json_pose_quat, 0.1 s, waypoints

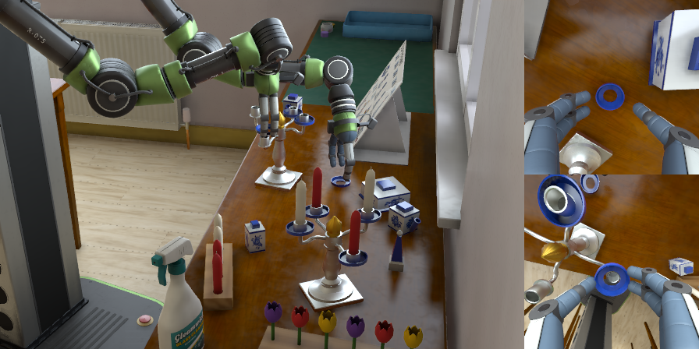R 509 207 917, 0 0 -100, 57 -82 0, 43, tips 0 -30 145, 12 30 146, -12 29 147. L 651 350 771, 0 0 -100, 62 -79 0, 59, tips 0 39 145, 12 -37 146, -12 -38 146. Base. Camera 1174 -1132 1578, -40 79 -47, 89 45 0
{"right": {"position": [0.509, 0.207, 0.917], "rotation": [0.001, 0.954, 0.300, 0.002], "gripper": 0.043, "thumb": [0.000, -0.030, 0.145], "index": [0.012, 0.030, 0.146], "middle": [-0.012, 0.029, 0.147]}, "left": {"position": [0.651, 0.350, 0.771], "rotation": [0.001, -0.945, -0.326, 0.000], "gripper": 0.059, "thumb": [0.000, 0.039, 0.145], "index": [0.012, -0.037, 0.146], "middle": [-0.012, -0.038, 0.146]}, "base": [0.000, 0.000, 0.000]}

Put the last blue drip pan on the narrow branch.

{"right": {"position": [0.509, 0.204, 0.915], "rotation": [0.001, 0.956, 0.294, 0.001], "gripper": 0.029, "thumb": [0.000, -0.022, 0.143], "index": [0.012, 0.023, 0.145], "middle": [-0.012, 0.024, 0.146]}, "left": {"position": [0.651, 0.350, 0.763], "rotation": [-0.003, -0.945, -0.326, -0.001], "gripper": 0.060, "index": [0.012, -0.038, 0.146]}, "base": [-0.001, -0.001, -0.001]}
